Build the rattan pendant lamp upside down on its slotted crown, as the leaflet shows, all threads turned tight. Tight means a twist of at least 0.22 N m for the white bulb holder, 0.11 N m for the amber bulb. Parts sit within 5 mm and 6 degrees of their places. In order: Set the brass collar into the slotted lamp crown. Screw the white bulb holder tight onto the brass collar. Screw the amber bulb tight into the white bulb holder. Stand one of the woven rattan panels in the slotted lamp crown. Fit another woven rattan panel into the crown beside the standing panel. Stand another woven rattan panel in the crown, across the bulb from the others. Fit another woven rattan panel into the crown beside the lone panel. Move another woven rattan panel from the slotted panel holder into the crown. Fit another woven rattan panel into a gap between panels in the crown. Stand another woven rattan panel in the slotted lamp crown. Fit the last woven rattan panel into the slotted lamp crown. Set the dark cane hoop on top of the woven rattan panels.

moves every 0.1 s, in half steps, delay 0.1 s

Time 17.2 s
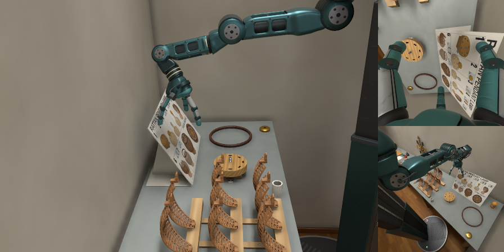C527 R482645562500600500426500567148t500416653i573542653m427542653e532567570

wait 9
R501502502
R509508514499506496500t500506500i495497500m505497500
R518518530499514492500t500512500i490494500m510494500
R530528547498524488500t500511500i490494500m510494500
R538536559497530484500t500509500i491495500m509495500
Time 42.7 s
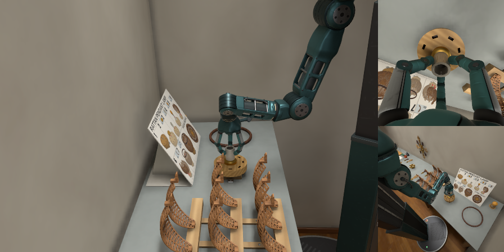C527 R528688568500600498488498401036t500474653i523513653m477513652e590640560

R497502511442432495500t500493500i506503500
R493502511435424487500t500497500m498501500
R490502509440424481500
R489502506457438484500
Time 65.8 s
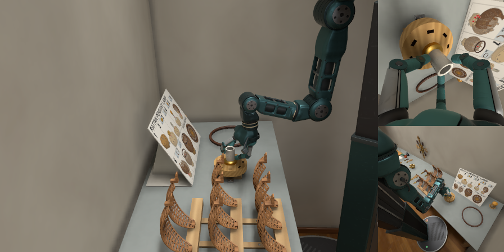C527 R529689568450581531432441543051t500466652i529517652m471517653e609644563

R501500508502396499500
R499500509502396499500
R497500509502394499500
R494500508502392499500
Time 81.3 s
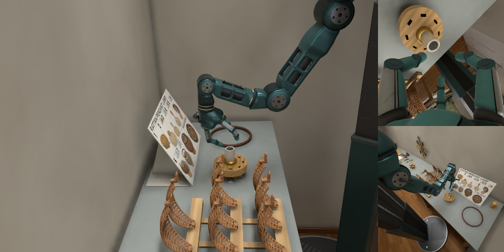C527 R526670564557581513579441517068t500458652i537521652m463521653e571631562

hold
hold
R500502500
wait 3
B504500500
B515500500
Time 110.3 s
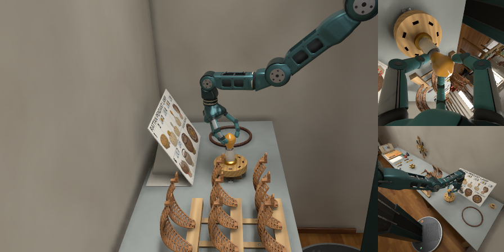C527 R526675569545577455555437445051t500466652i529517653m471517652e573608567

R499500498500472500500t500510496i484491493m514492494
R500500500501486502500t500517494i478487490m521488490
hold
Rt500512496
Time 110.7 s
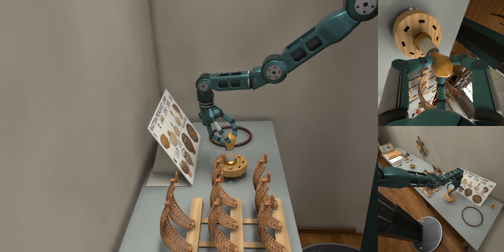C527 R526675569554578468567437461041t500472650i525515651m475514651e570605565

hold
R499500503500504500500
R499500503500514500500
R501500504500528500500
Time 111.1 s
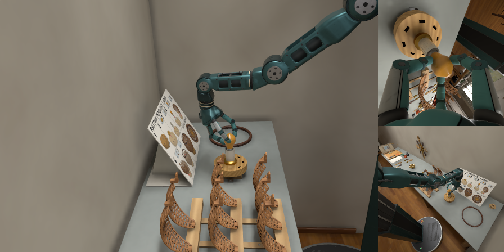C527 R526675569553578467566437459041t500473651i525515651m475514651e570605565

R504500505500546500500
R504500507499564498500
R509500508499584498500
R511500507500600500500
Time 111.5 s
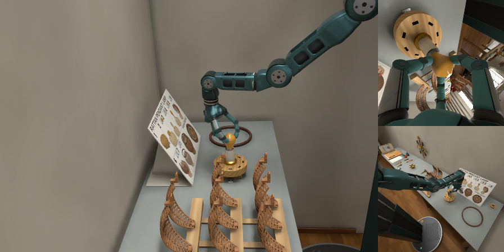C527 R527675569532578446540437433041t500473651i525515652m475514651e578612568

R514500504500610500500
R513500502497614499500
R515502500497616499500
R513502496499616498500i479490490m520490491
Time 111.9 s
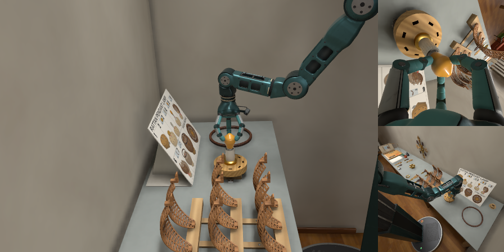C527 R528675570482578440479437425041t500473651i525515652m475514651e595625565

R512500492499616498500i479490490m520490491
R510500491498616501500i479490490m520490491
R507500489498612501500i479490491m520490492
R506500487498610501500i479490491m520490491
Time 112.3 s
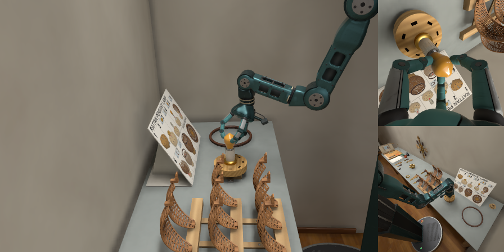C527 R529675569446578468434437459041t500473651i525515651m475514651e608631559

R502500487498608501500i479490491m520490491
R500500487498606501500i479490491m520490491
R498500488498608501500i479490491m520490491
R494500489498610501500i479490491m520490491
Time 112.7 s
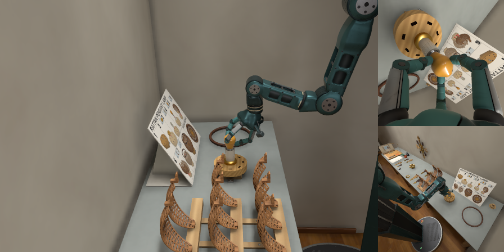C527 R529675568439578516425437518041t500473651i525515652m475514651e615633552

R493500490498612501500i479490491m520490491
R491500490498614501500i479491491m520491491
R487500494498616501500i479491491m520491491
R486500496498616501500i479491491m520491491
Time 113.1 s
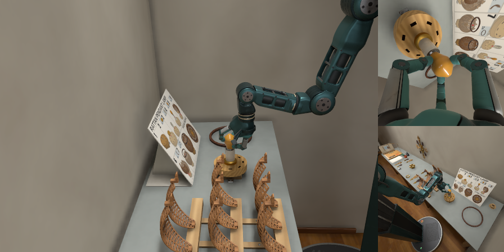C527 R528676567470578555462437568041t500473651i525515652m475514651e606631549

R487500498501616502500i479491491m521491491
R485500500501616502500i479491491m521491491
R487500504501616502500i479491491m521491491
R487500506498616501500i479491491m521491491
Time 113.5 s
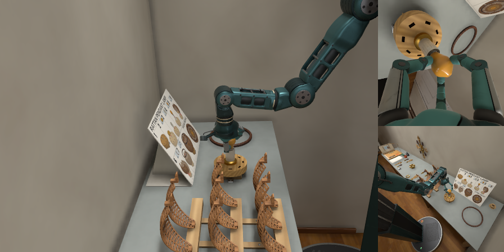C527 R527676567528577557534437569041t500473651i525515652m475514651e583619548

R488500510499612503500i479491491m521491491
R491500511501606502500i479491491m521491491
R495500510500590500500i479491491m521491491
R497500509500574500500i478491491m521491491
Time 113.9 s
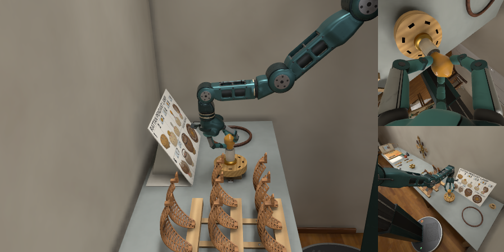C527 R526676567558578525571437531041t500473651i525515652m475514651e571609553

R498500507501554502500i478492491m521491491
R499500504503538501500t500511496i478492491m521491491
R499500503500520500500i478492491m521491491
Ri478492491m521492491
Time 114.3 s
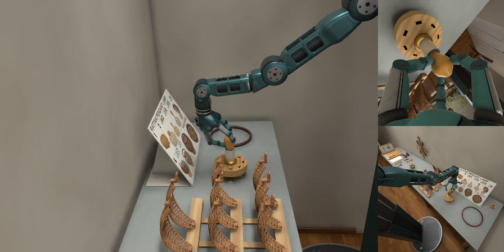C527 R526676568563578502578437503041t500473651i525515652m475514651e567603558

Ri478492491m521492491
Ri478492491m521492491
Rt500509496i481493492m518493492
Rt500504499i492497498m508497498
R498500501502498499500t500499500i501500500m499500500
Rt500499500
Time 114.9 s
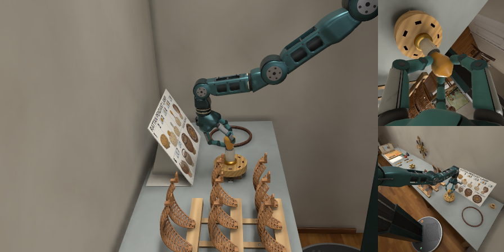C527 R526676568563578502578437503042t500472651i526515652m474515652e567603558

R500500500500496500500t500498500i501501500m499501500
R502500499500490500500t500498500i501501500m499501500
R501500497500482500500t500495500i504502500m497502500
R503500495500464500500t500494501i504503500m496503500
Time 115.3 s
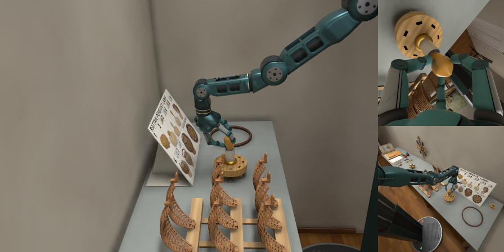C527 R526676568562578507578437508048t500469651i528516652m472516652e567604557

R504502492500444500500t500495501
R505502490500424500500t500496501
R507500489500408500500i501501500
R509500489499394498500
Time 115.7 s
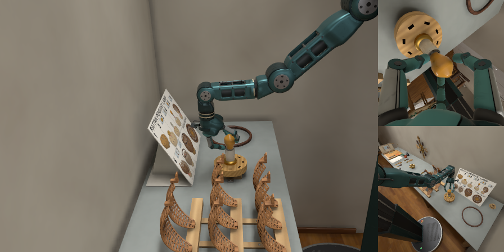C527 R526676567550578537563438546057t500463652i532518652m468518652e574612551

R510500493501388497500
R513500496500384500500
R514500498500384500500
R513500500500386500500
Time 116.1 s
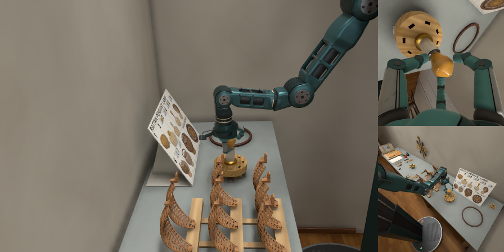C527 R528676566505578562507437578057t500463652i532518652m468518652e592625547

R511500503502386499500
R511500507502384499500
R509500510502384499500
R507500510500388500500
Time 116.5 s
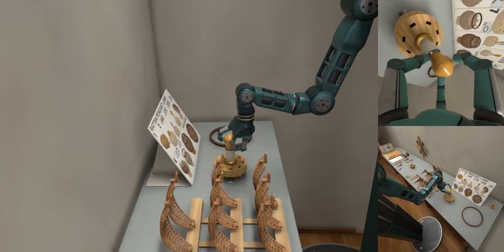C527 R529676567462578550453437562057t500463652i532519652m468518652e606631548

R506500511500390500500
R503500510502392499500
R499500511502392499500
R497500511502390499500
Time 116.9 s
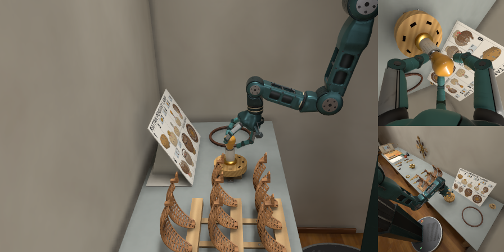C527 R530676568437578507423437509057t500463652i532519652m468518652e615634552

R495500512500388500500
R495502510500388500500
R492500509502386499500
R490500507502384499500
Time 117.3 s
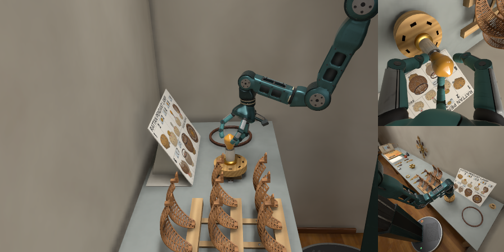C527 R529676569456577454446437444058t500463652i532519652m468518652e605630561

R487498506502384499500
R487500504500384500500
R487500500500382500500
R489500497503386501500
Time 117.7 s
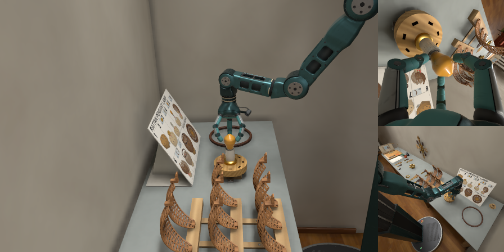C527 R527676570499577436498436423058t500463652i532519652m468518652e591622567

R490500495503392501500
R491500492500402500500t500504500i496498500m504498500
R496500493500418500500t500510500i491495500m508495500
R498500494501438502500t500502500i497498500m503498500
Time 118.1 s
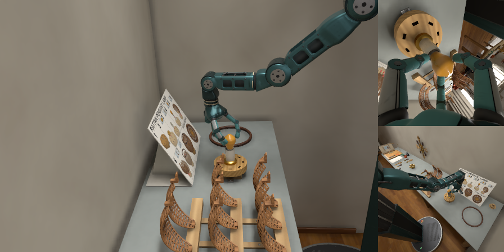C527 R526676569546577456556437447050t500467652i529517652m471517652e572607567

R499500496501456502500t500507498i490494497m510494497
R497500499501474502500t500510496i485491493m514492494
R500500500500490500500t500516494i478488490m520488491
hold
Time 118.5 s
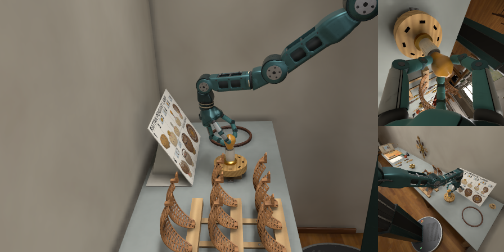C527 R526676569554578467567437460042t500472651i526515652m475515651e569605565

hold
hold
Rm519489491
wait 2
R499500503500510500500
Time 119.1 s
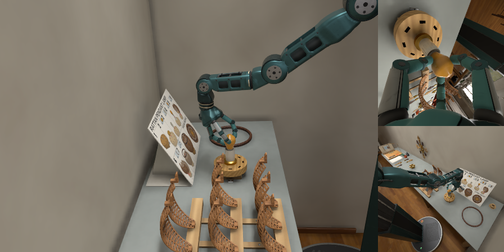C527 R526676569554578467567437460041t500473651i526515652m475514651e569605565

R501500504500524500500
R504498505500544500500
R504500507500560500500
R507500508499580498500
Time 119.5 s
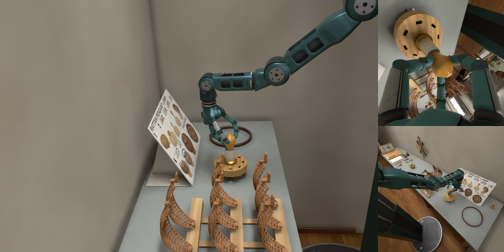C527 R527676569545578456556437446041t500473651i526515652m475514651e572607566

R511500507499596498500
R513500506500608500500
R514500504500614500500
R515500500499616498500
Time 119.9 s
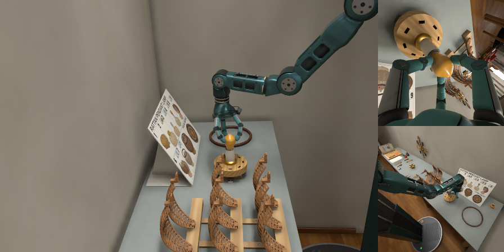C527 R527676570505578438507437422041t500473651i526515652m475514651e585618568

R513500496497616499500
R513500494497616499500t500511496i479490491m520490491
R512500490498616501500i479490491m520490491
R509500489500614500500i479490491m520490491
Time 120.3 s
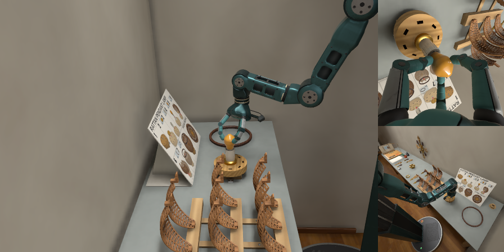C527 R529676569451578460441437450041t500473651i525515652m475514651e607631559

R506500487497612499500i479490491m520490491
R502500487497610499500i480490491m520490491
R500500487498610501500i480490491m520490491
R498500488498610501500i479490491m520490491
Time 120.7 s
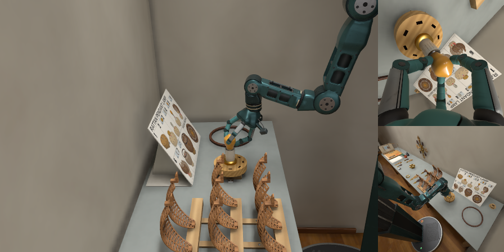C527 R529676568438578508423437509041t500473651i525515652m475514651e615633552

R496500487498610501500i479490491m520490491
R492500488498612501500i479490491m520490491
R491500490501614502500i479490491m520490491
R487500494501616502500i479491491m520490491
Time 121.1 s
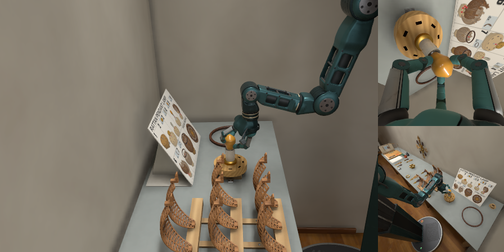C527 R529676567458578547448437558041t500473651i525515652m475514651e610632550

R486500496498616501500i479491491m520490491
R485500499498616501500i479491491m520490491
R485500500501616502500i479491491m520490491
R487500504501616502500i479491491m520490491
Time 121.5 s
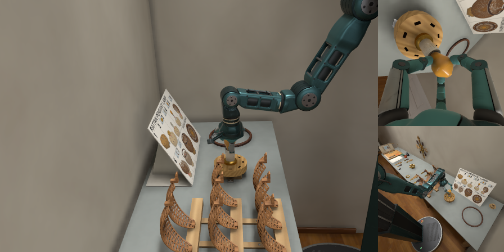C527 R527677567515577562517437575041t500473651i525515652m475514651e588622547

R487500506499616503500i479491491m520490491
R488500510499612503500i479491491m520490491
R491500511500608500500i479491491m520491491
R493498511500594500500i479491491m521490491
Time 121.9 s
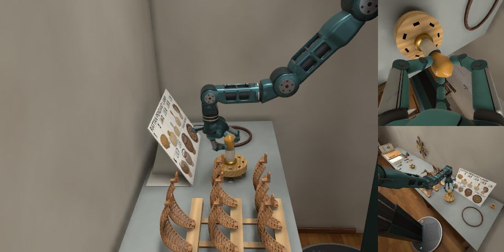C527 R526677567555578531567437539041t500473651i525515652m475515651e571609553

R497498509501578502500i479491491m521491491
R499500504503558501500i481492492m524489488
R503500501502540499500i481493492m525488487
R503500497500524500500t500509497i483495494m524489489
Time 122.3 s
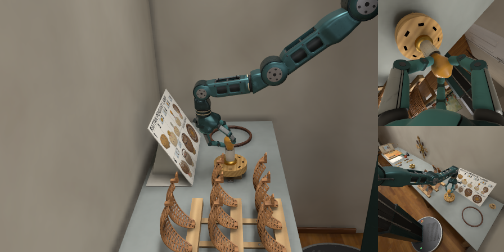C527 R526677569562578505578437507040t500475650i523513650m472516653e566603558

Ri483495494m524489488
R503500495i483495494m526487487
Rt500508497i483496494m527487486
Rt500507497i485495495m525488488
Rt500503499i493498498m512494496
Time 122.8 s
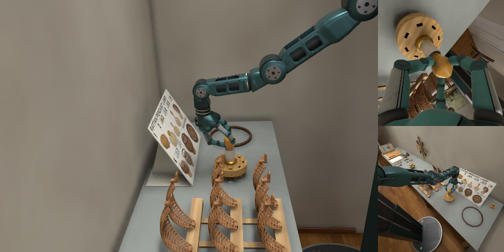C527 R525677569562578503578438504039t500475650i523513650m472516653e566603559

Rt500499500i500500501m499500500
Ri501500500
Rt500498500i501500500m498501500
Rt500498500i501500499m498501500
Rt500496500i502501500m497502500
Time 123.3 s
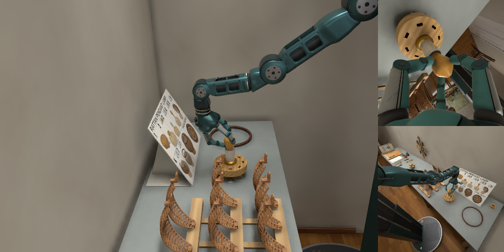C527 R525676568562578502578438503044t500474650i525515651m470517653e566603559

Rt500491501i507504500m496503499
Rt500490501i509505501
Rt500492502i507504502
Ri503502501
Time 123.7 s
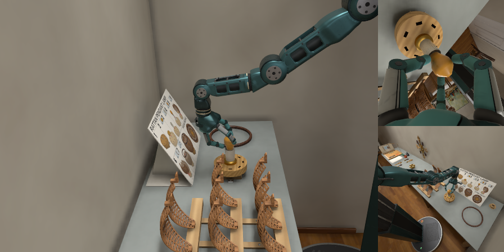C527 R526677568563578502578437503056t500465651i531518651m466519653e567603558

R500490500t500498501
R500474500
R502458499
R503448501
